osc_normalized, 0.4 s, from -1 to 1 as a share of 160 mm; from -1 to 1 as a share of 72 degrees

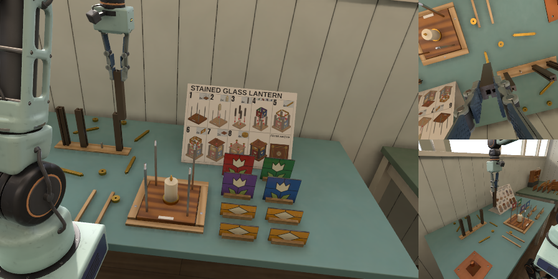R 499 -11 362, 1 1 -100, 0 100 1, 22. Base. Camera -325 -319 657, 86 2 -51, 7 -99 8

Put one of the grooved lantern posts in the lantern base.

[-0.382, -0.461, 0.070, 0.000, 0.000, 0.000, 1.00, 0.000, 0.000, 0.000]
